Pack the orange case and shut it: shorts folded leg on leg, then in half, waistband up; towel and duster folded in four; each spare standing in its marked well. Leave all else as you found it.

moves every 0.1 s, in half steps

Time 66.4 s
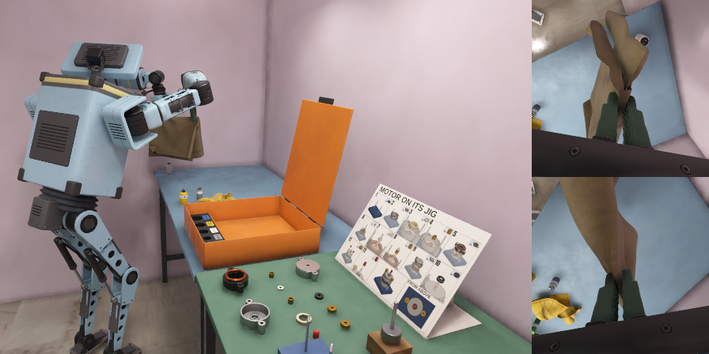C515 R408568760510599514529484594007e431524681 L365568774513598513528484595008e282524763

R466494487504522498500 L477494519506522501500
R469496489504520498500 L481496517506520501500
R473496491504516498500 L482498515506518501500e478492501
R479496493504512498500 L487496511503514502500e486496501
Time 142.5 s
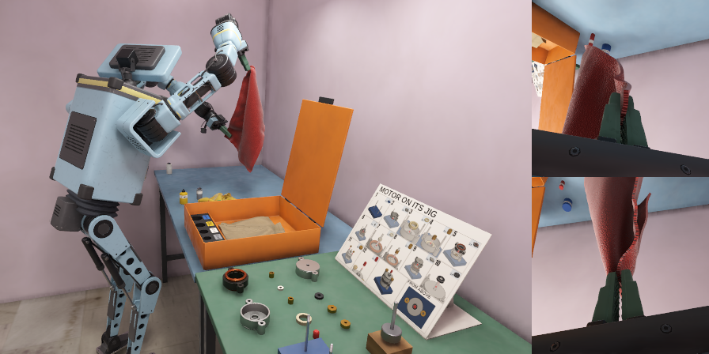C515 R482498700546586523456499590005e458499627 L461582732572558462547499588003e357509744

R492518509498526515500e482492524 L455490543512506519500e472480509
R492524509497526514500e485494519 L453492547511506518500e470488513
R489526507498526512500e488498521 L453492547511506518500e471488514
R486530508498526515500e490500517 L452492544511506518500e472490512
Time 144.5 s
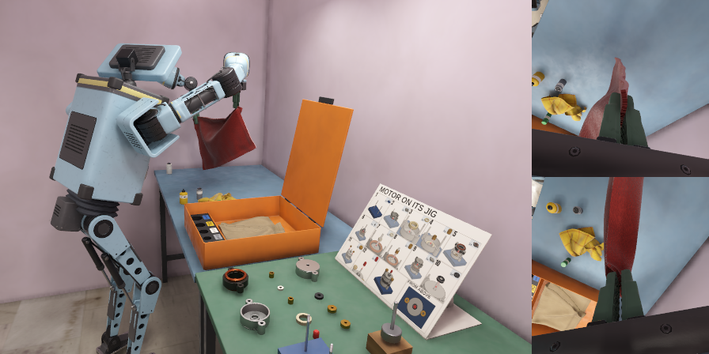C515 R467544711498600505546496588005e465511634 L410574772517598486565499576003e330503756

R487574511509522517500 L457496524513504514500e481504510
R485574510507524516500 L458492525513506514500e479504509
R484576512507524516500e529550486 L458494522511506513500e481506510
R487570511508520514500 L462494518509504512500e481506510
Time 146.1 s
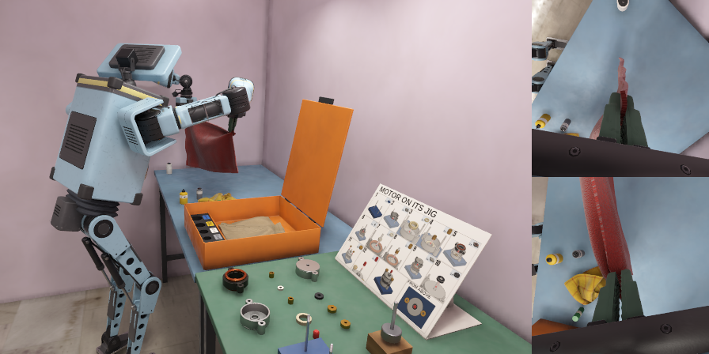C515 R462572715482597518570500572005e474527628 L395572780500600500570500571003e322506760

hold
hold
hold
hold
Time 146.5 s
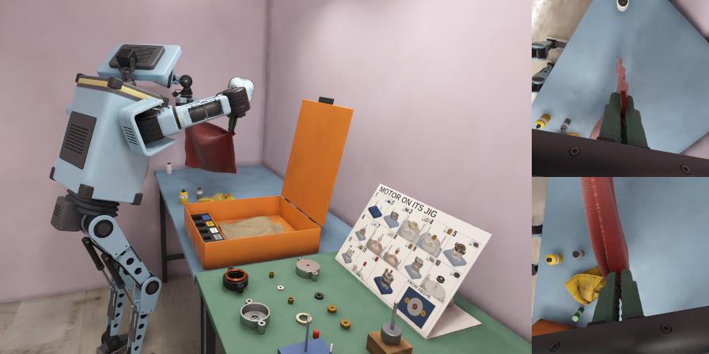C515 R462572715482597518570500572005e474527628 L395572780500600500570500571003e322506760

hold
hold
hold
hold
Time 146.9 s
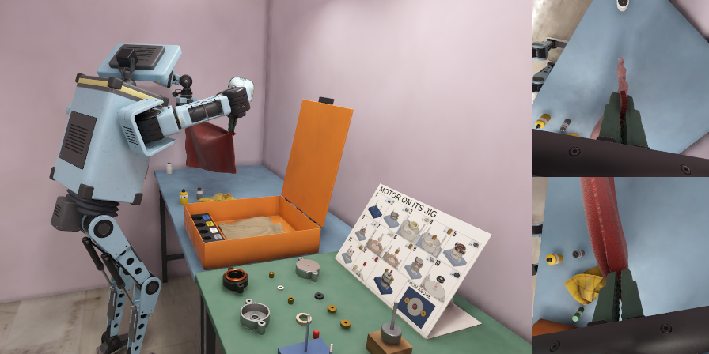C515 R462572715482597518570500572005e474527628 L395572780500600500570500571003e322506760

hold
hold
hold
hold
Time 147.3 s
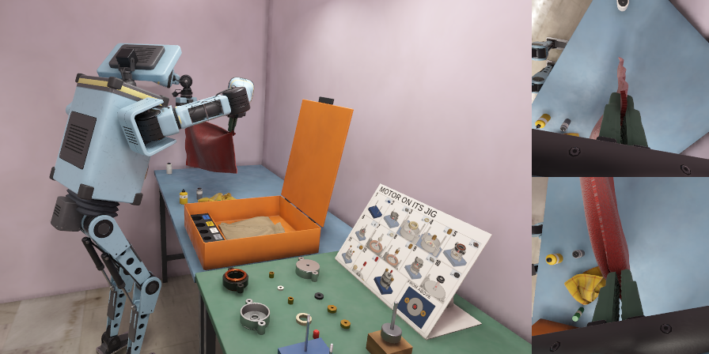C515 R462572715482597518570500572005e474527628 L395572780500600500570500571003e322506760

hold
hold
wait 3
R496506495 L496504495
R490514490 L490508490e484508507
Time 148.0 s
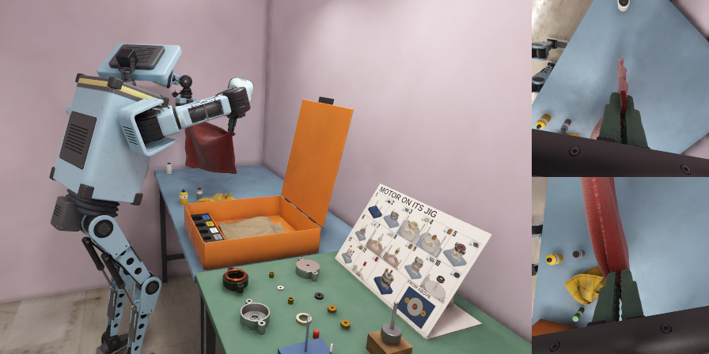C515 R461573714482597518570500572005e474527628 L395573779500600500570500571003e321506760

R485522482498500499500 L484514484e476516514
R480526479497500498500 L480520479e469522517
R478530478 L478522478e471524518
R480536479497502498500 L478528478e474526517
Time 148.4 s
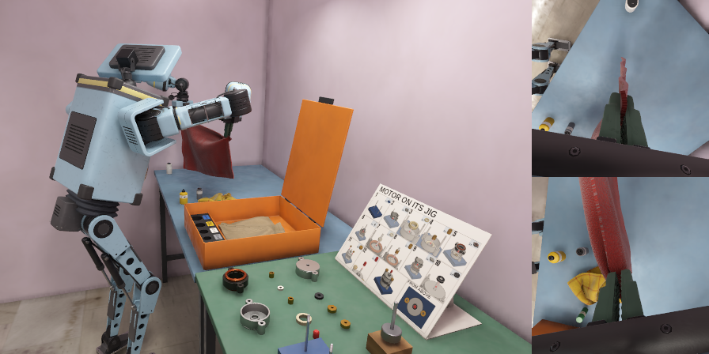C515 R457579710483597517570500572005e476529625 L390577775500600500570500571003e316510763

R485538482 L482526483e479526516
R487542486497500498500 L487528486e483524513
R492538491497500498500 L492528491
R494536494 L494528494500498500500
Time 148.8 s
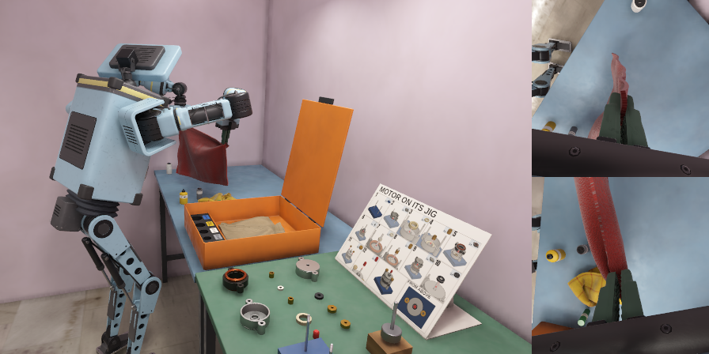C515 R454587707484598515570500572005e477531623 L388583772500600500570500571003e312515766

R498538496498500499500 L497530498
R503540499498500499500 L501528503
R509538508 L508528509
R515538513 L514530515
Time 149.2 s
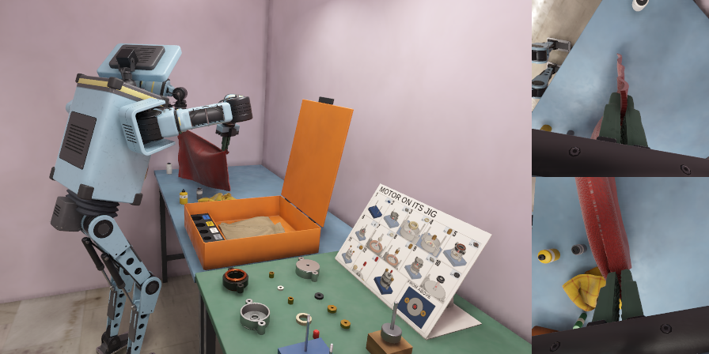C515 R455596708484598514570501572005e477535624 L389590773500600500569500572003e314518767

R520538518 L519530520
R520538521 L520530521
R520536521 L520528521501502498500
R521536519501502498500 L520530521502502497500
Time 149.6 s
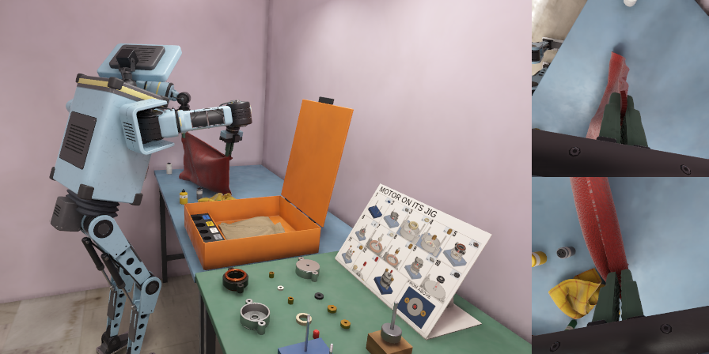C515 R460604713484598514570501572005e477540628 L393596778500600500570499572003e318521768

R523534520502502497500 L521530524502500497500
R522534522503502495500e495510518 L521530524504500498500
R524532523503502495500 L523530525504500498500
R524530523 L523530525505500496500
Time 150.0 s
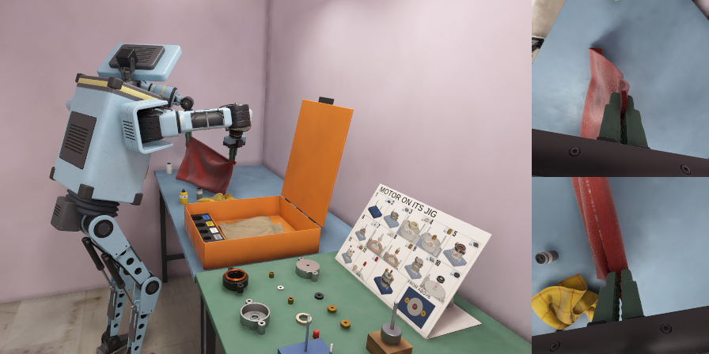C515 R464611718487598516570497571005e476543632 L398603783502600502569497572003e323525769

R527532522502502497500 L523532525
R526528524505502496500 L525530526503500495500
R526528524505502496500 L526528524505500496500
R526528524503500495500 L525528526505500496500
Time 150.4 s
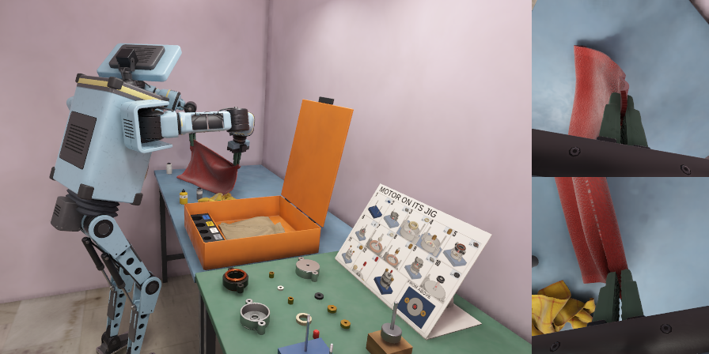C515 R470617723489598519571494570005e475548636 L403610788505600505569493572003e329530769

R525528526503500495500 L525528526505500496500
R526528527503502495500 L525528526503500495500
R527526525505502496500 L526528527503500495500
R526526524505502496500 L526528527505502496500
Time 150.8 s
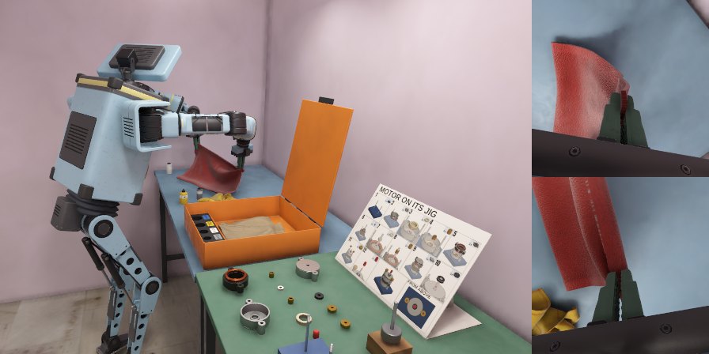C515 R475623728492597522571490570005e472553641 L408616794508599507569490572003e334535769

R525526526505502496500 L525526526505500496500
R526524527503502495500 L525526526506500494500
R526524527503502495500e483514525 L525526528506500494500
R526524527506502494500e483514525 L525526528505500496500
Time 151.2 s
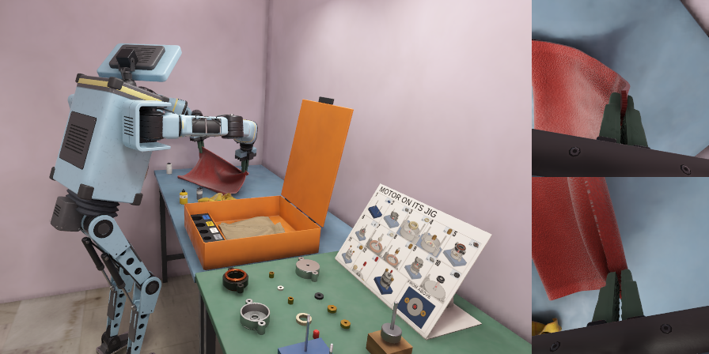C515 R480629734495597524571486569005e469557647 L414622799511599511569485571003e339541768

R529522526506502494500e483518525 L526526527505500496500
R527520525505502496500e480520528 L528522528506500494500
R524522523503502495500 L523524525505500496500
R522516522503502495500 L522516522505500496500
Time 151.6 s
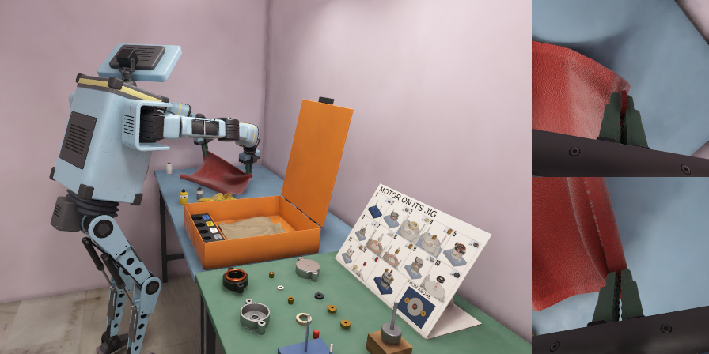C515 R486633740498596527572482568005e464561653 L419627805514598514568481571003e346547765

R516514516502500497500 L514514515
R512508511502500497500 L510510510
R506504506 L506504506501500498500
R502502501
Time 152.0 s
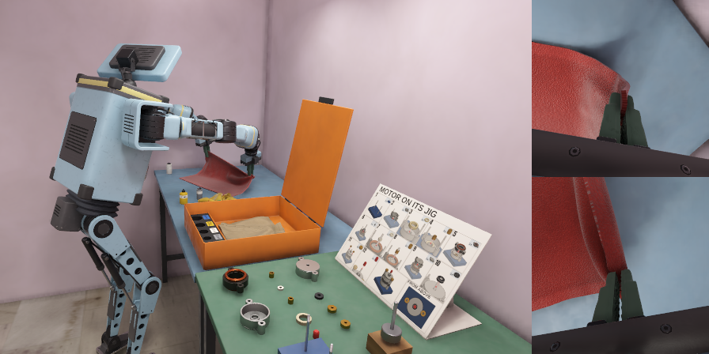C515 R488635742500596528571481567005e461564656 L421629807514598515568480570003e349551764

hold
L499498502
hold
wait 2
R499500497 L497500498503500499500
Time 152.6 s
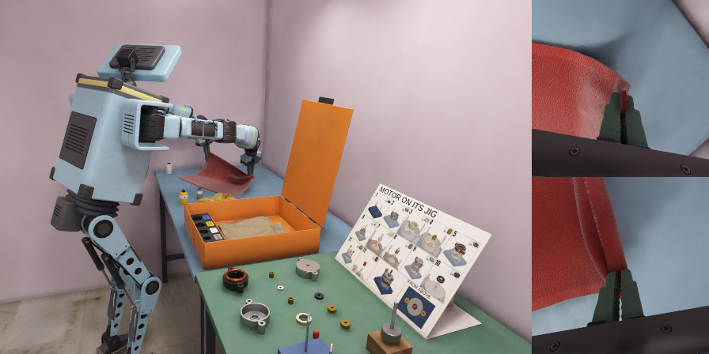C515 R488635742500596528571481567005e461564656 L421629807515598515568479570003e349551764

R494500494501502498500 L492500493504500498500
R491500492502502497500 L487502490505500496500
R487500490503500495500 L482504487505500496500
R485502487503500495500 L479506484505500496500
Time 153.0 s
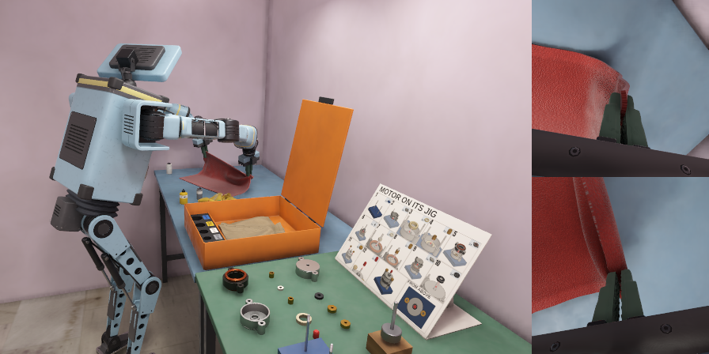C515 R485635740502596530571478567005e464562652 L418629804517597518567475570003e344548766

R481504485503502495500 L477506480506500494500e461486517
R481504485504502493500 L478508478506502494500e459490516
R481504485504500493500 L480508479506502494500e460496514
R482506483503500495500 L477512480506500494500e462504515
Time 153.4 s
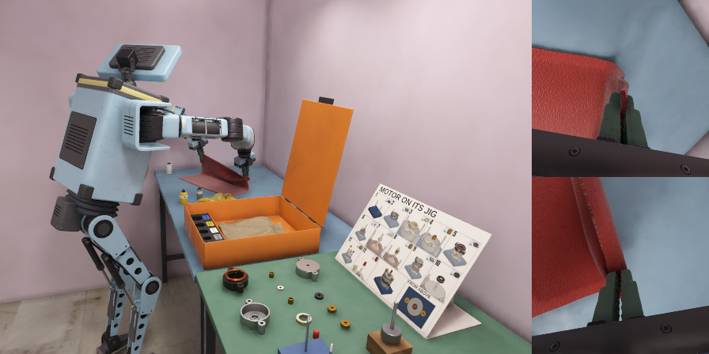C515 R481636736507594532570473566005e469560647 L413631800521595523567469568003e336545770

R486506485503502495500 L479510481506500494500e465502512
R486508485502502497500e508488486 L480514482506500494500e469506510
R486510485504500498500 L482516483506500494500e467514509
R486512485504500498500 L481518480506500494500e470516508
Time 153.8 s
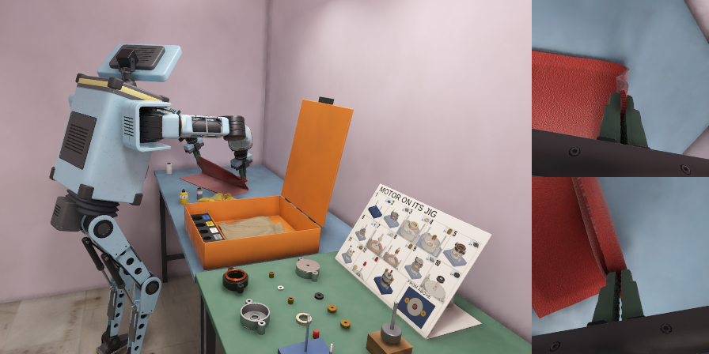C515 R478638733509593534570469564005e471557643 L409634796525593527565463566003e329547772

R486516485502502497500 L481520480506500494500e470518508
R487514486503502495500 L482518483506500494500e468524507
R486516485505500496500 L482522483506500494500e469532505
R486516485505500496500 L482520483506500494500e468532504
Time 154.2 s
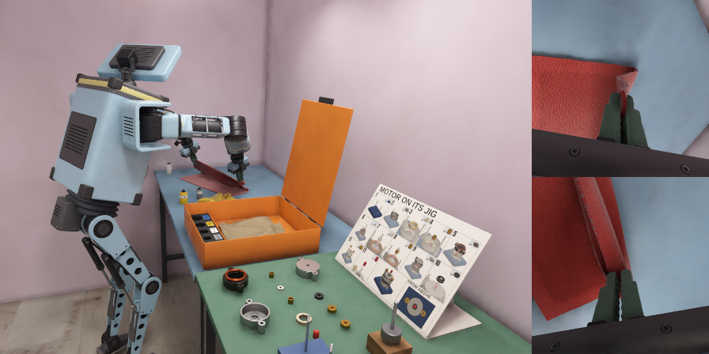C515 R475641730512592537570466563005e472557640 L405638792529590531563457565003e322552773

R486516485 L483522481506500494500e473528503
R487518483502502497500 L483522481506500494500e473528503
R486514485505502496500e507512483 L482520483506500494500e469532501
R486516485e506520481 L480522482506500494500e468538500
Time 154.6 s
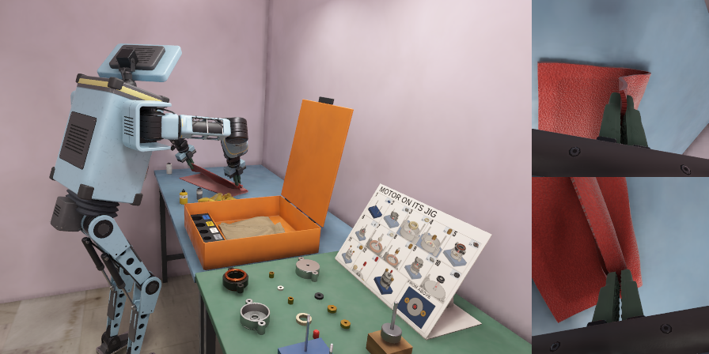C515 R472645726515591539570463561005e474559638 L401643788533588534561452563003e316559774

R486512485504500498500e505518482 L483518481506500494500e469538498
R486516485503500495500e505520482 L483520481506500494500e470540497
R486514485e503522483 L483520481506500494500e469540494
R486516485504502498500e503522483 L482520483506500494500e470540492
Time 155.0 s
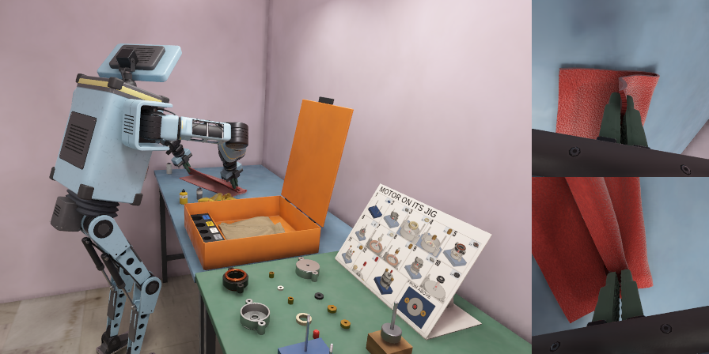C515 R469648723517590540569460561005e475563634 L398647784537585538559447561003e310567773

R487514486504502498500e504522481 L482518483506500494500e470536492
R485516487502500497500e502532480 L484518484505500496500e474532492
R488512489502500497500e501536478 L487514486503500495500e479526493
R493510489e499530481 L490512490503500495500e483520493
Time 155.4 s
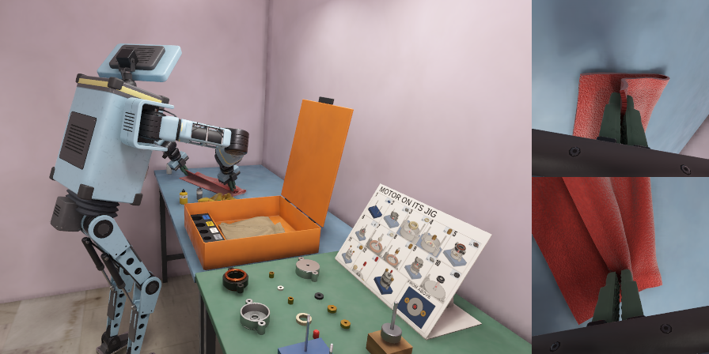C515 R466650720519589542568457559005e475569630 L395650780539582541557443559003e304574771

R493508492e499522486 L492510493e488516493
R498504496501502498500e500512493 Le493510496
hold
R501504498500500500500 L500500500
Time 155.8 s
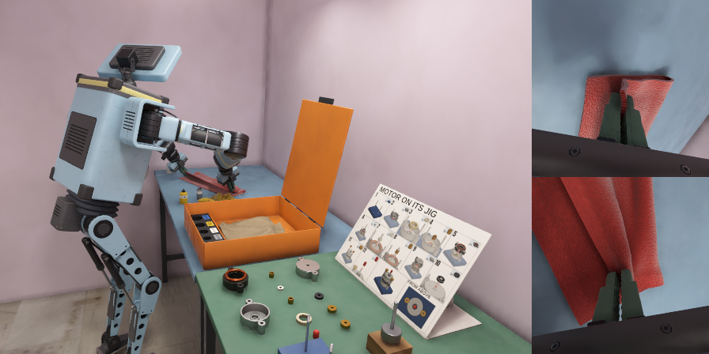C515 R465651720520588543568456559005e475572628 L394651780540582541557443559003e303576771

hold
R500504500499500502500
hold
hold
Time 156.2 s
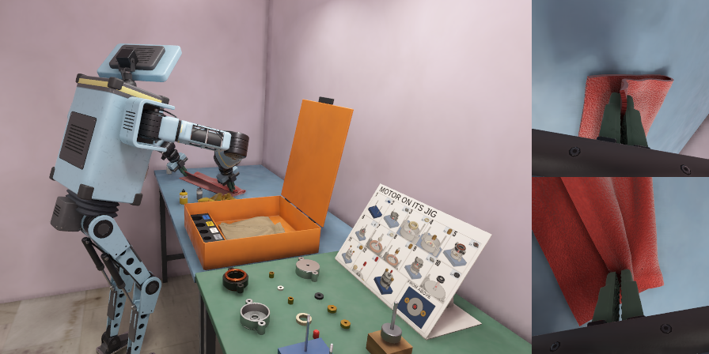C515 R465651720520588543568456559005e475572628 L394651780540582541557443559003e303576771

R501502498499500502510 L500498500502500501510
R501502498499500502512e499510495 L500498500502500501512e495508497
R500500500e497514494 Le493512496
R500498500500500500508e497514494 L500500500500500500507
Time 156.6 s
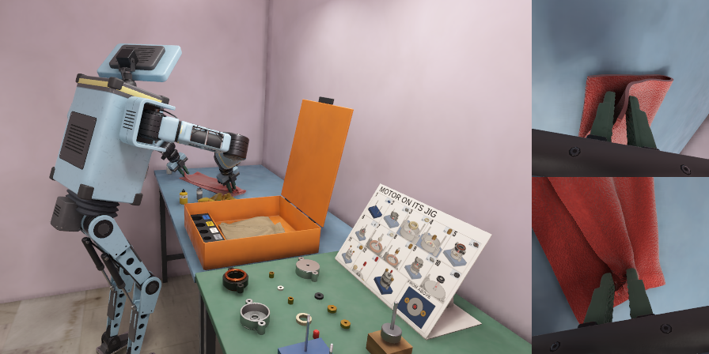C515 R465651720519588543568457559023e475574627 L394651780540582542557442558021e302578770

Re499512495 Le493510496
R500498500
L498500499
hold
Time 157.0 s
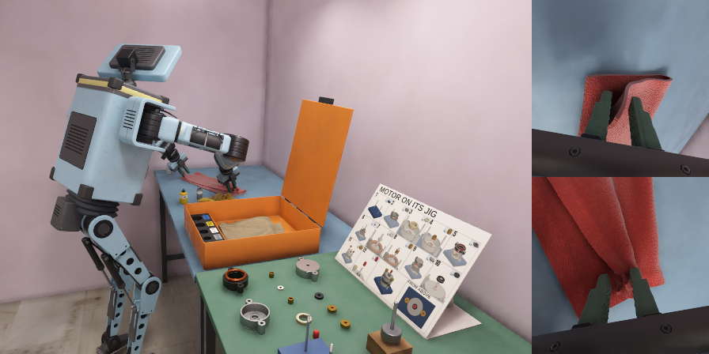C515 R465650720519588543568457559025e475575626 L394650780540582542557442558022e301579770

hold
hold
R498492496e500508493 L496492495e490506497
R495482493500500500503e502510485 L490484490e481506496
R492470486e503508479 L484474484e475504495
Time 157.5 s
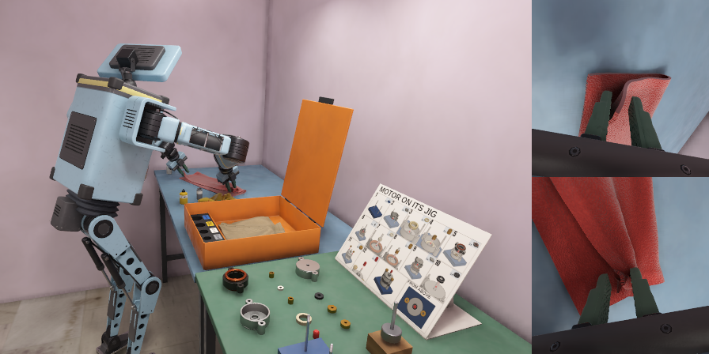C515 R465649719519588543568457559026e475576625 L393649779540582542557442558022e299580769

R490460481500500500504e504506472 L481464480498500499504e471502495
R488454477498496499500e503508470 L481458477498496499500
R488450472494492499503e507498472 L481456480496492500500
R487450470489484499500 L485454482492488502500
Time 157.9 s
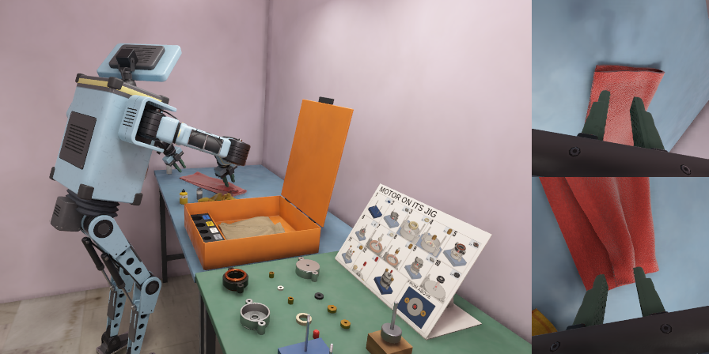C515 R462639714518589542566458562033e476577618 L389640774539582541555443561026e295579769

R488450468487478499503 L486456485489482503504
R486454464486474501500 L490458485487480502500
R486452464484474500504 L490458485486478504500
R487452463484474500500 L492458486486478504500e511500501
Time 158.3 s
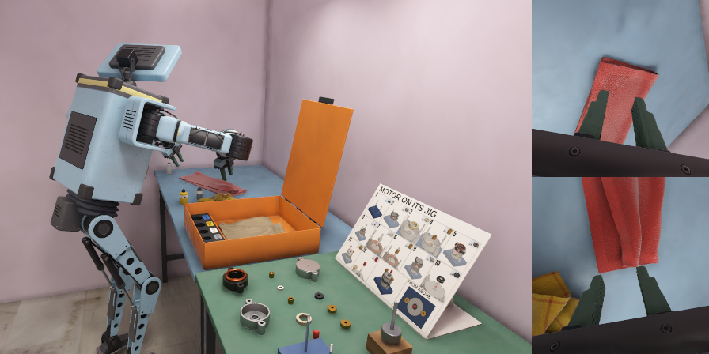C515 R460628706512593535553464577040e479570614 L386630771532587539547450573030e295576770

R489454464484474500503 L494460487486480504505e510522494
R490456462484474500500 L492462486486480504500e511542488
R489456459484474500504 L493462489487480502500e516550484
R490456457484474500500 L493464492487478502500e523554481
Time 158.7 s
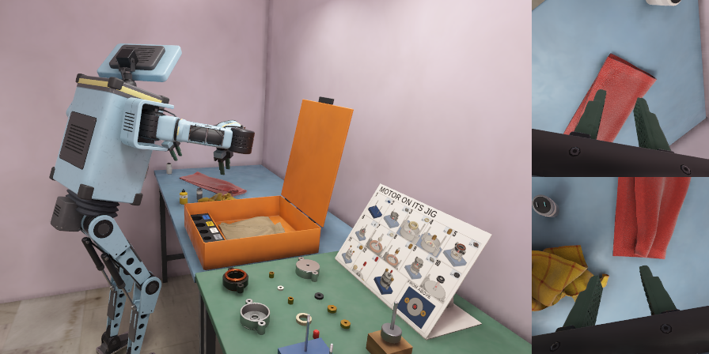C515 R457619698507596526536473589047e480563611 L384622768524591534536459584035e298583768

R490458457484476500500 L495466493488478505504e531554478
R491464460486478501500 L497470494489482503500e536550477
R495470465488480500503 L498474496492484502500e532540479
R495480472491484500500 L497482498494488503500e528530484
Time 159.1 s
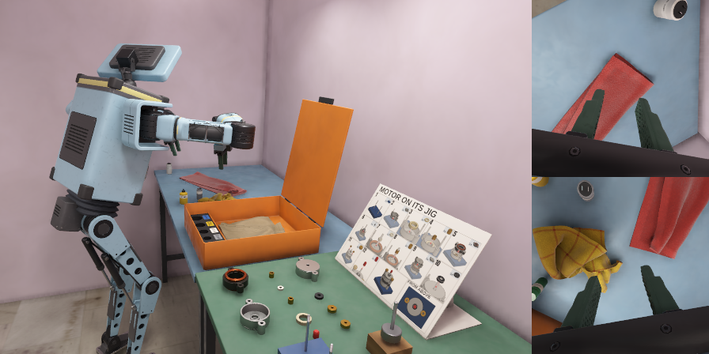C515 R455611689503598517521483596050e481558607 L383615767518594530524467591039e304593763

R497484482493490500500 L498486499495492501500e522520490
R499492490496496500500 L498496499497496501500e510510494
hold
hold
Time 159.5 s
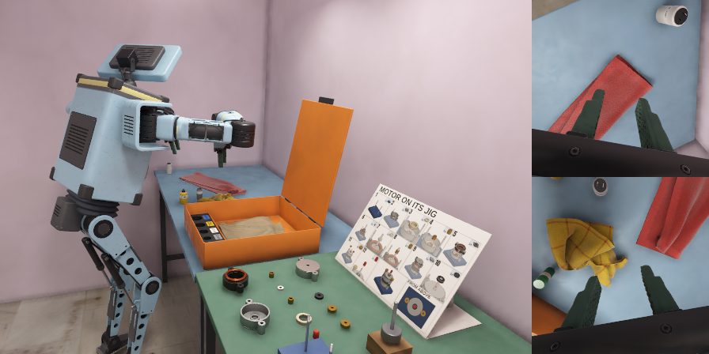C515 R455608686503599514516485598050e481556606 L383613767516595528521469593039e307596762

hold
R498502512498496499500
R493502528498490496503
R488502546498484496500
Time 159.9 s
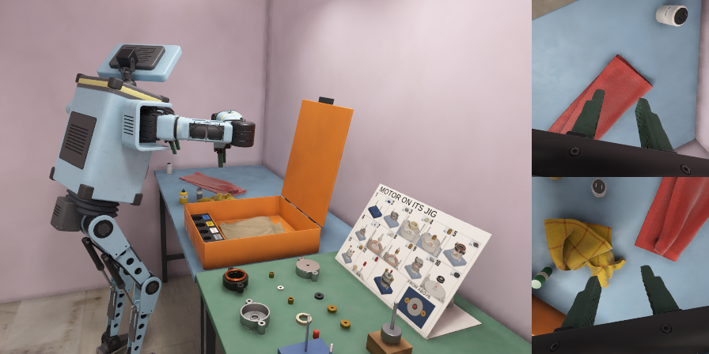C515 R454609689503599513512486598052e481556610 L383613767516595528521469593039e307596762

R483504557497480494500e492494562
R480508567498478492500e486492577
R478510575496474491500
R478516575496472491500
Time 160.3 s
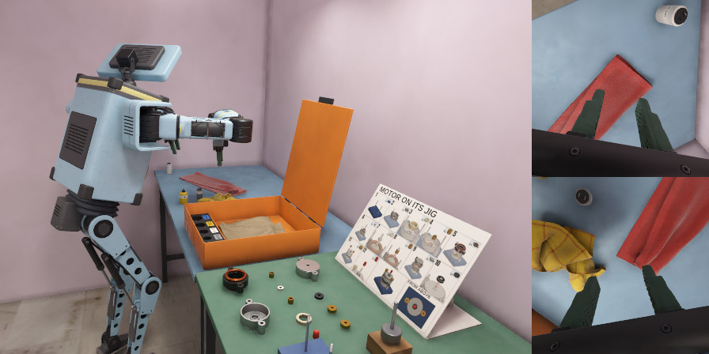C515 R450610703506599511495489599053e478556626 L383613767516595528521469593039e307596762

R481518574496472491503
R481522570496472491500
R482522568496472491503
R483524566499472490500
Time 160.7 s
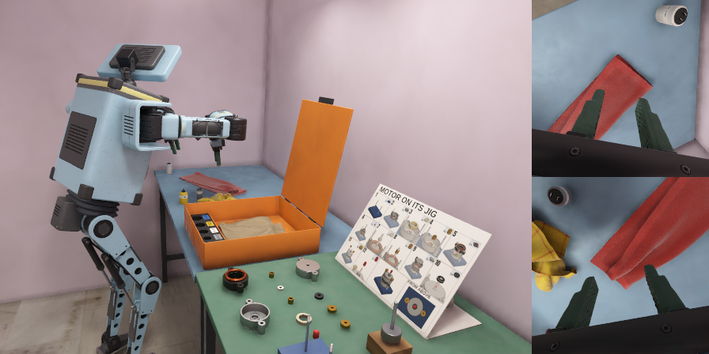C515 R446614717510599510476493597058e471557643 L383613767516595528521469593039e307596762

R482526564498472492500
R484530560496472491500e460504558
R485530558496472491503
R486530557499472490500
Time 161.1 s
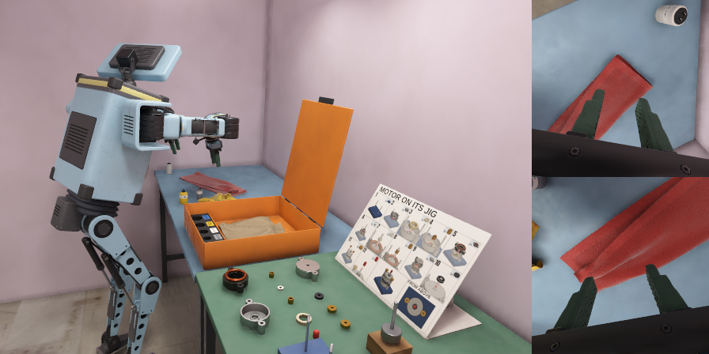C515 R442621732515598510453498589060e463559655 L383613767516595528521469593039e307596761

R486536552500476493500
R487540550501478494500
R488546549503480495500
R488556546505482496500
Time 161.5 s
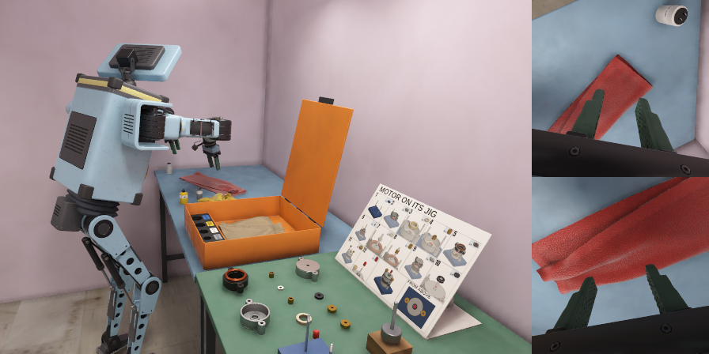C515 R440630743518597513439501579060e454563664 L383613767516595528521469593039e307596761

R489562544505484496500
R490560538505484496500
R491554532505486496500e466524520
R493542524504490498500
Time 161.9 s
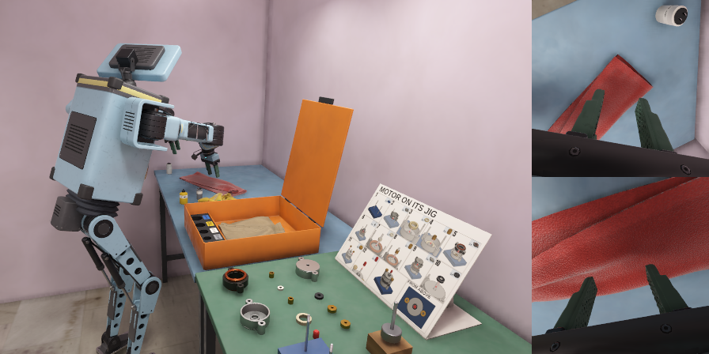C515 R437642751519597518430501572060e445570669 L383613767516595528521469593039e307596762

R496528516501492498500
R499514506501496498500
hold
hold
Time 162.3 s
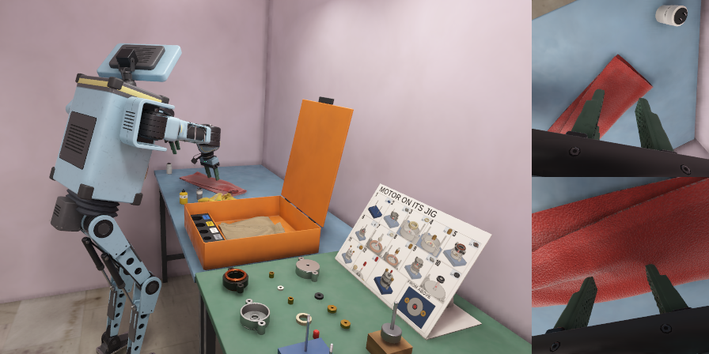C515 R437646753520596519428501569060e442572670 L383613767516595528521469593039e307596762

hold
R500502500
R498512499
R497522498
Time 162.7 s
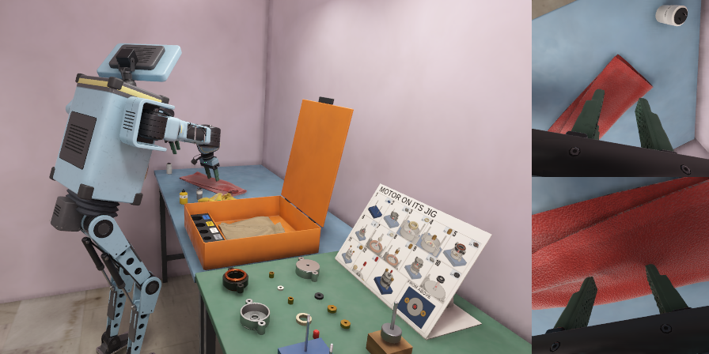C515 R436648753520596519428501569060e442573670 L383613767516595528521469593039e307596762

R496526495
R496524495
R496526495
R496524495
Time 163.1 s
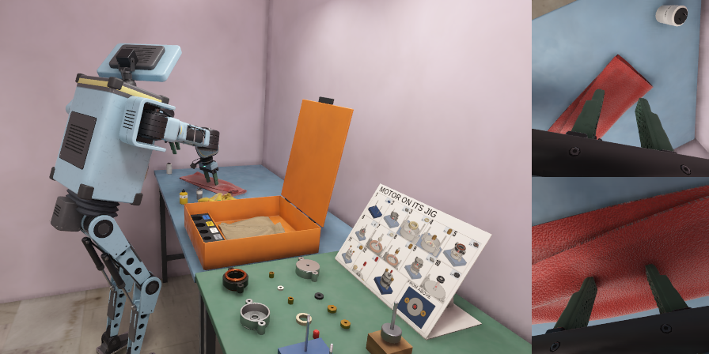C515 R435653752520596519428501569060e441576670 L383613767516595528521469593039e307596762

R499518497
R499514497
R499510497
hold
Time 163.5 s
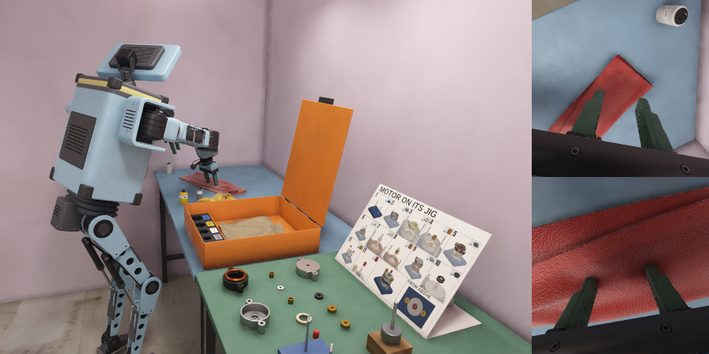C515 R435654752520596520428500569060e441577670 L383613766516595528521469593039e307596761

hold
R499508497
hold
R499506497497500501495
hold
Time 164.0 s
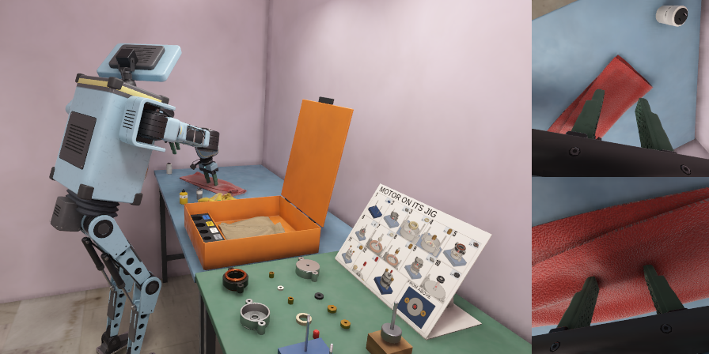C515 R435654752519596520428500569056e441577670 L383613767516595528521469593039e307596761

hold
R501508498500500500500
R501508498500500500494
hold
R501508498498500499493 L502500501
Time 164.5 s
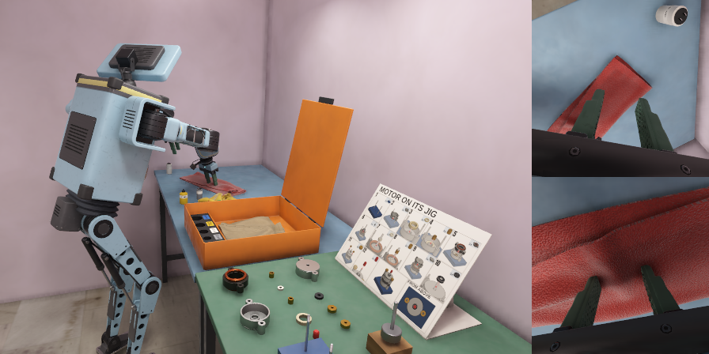C515 R435654752519596520428500569050e441577670 L383613767516595528521469593039e307596761

hold
R502508497498500499495
hold
R502508497497500501493
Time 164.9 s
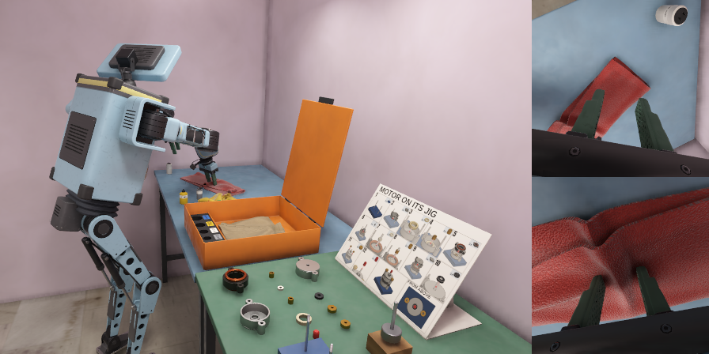C515 R435654752520596520428500569040e441577670 L383613767516595528521469593039e307596762

hold
R501508498500500500494
hold
R501508498498500499493
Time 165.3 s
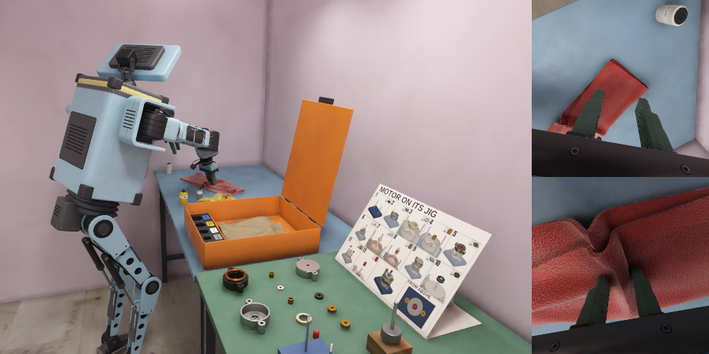C515 R435654752519596520428500569028e441577670 L383613767516595528521469593039e307596762

hold
R501508498500500500493
hold
R502508497497502501493
